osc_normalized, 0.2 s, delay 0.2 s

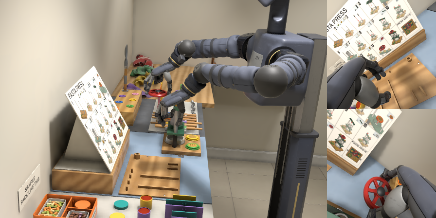R 485 -131 1028, 1 -1 -100, 98 -19 1, 78, tips 15 3 125, 24 97 127, 6 95 125, -10 42 56, -22 41 51. L 478 185 1003, -1 0 -100, -98 19 1, 35, tips 15 -22 124, 24 -72 126, 7 -72 125, -10 -41 66, -22 -39 59. Base. Camera 717 1595 1521, -14 -94 -31, -99 13 6

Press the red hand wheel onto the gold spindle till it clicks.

[-0.178, 0.127, 0.072, 0.000, 0.000, 0.000, -0.31, 0.000, 0.000, 0.000, 0.000, 0.000, 0.000, 0.000, 0.000, 0.000, 0.000, 0.000, 0.000, 0.000, 0.000, 0.000, 0.000, 0.000, 0.000, 0.000, 0.000, 0.000, 0.26, 0.000, 0.000, 0.000, 0.000, 0.000, 0.000, 0.000, 0.000, 0.000, 0.000, 0.000, 0.000, 0.000, 0.000, 0.000, 0.000, 0.000, 0.000]
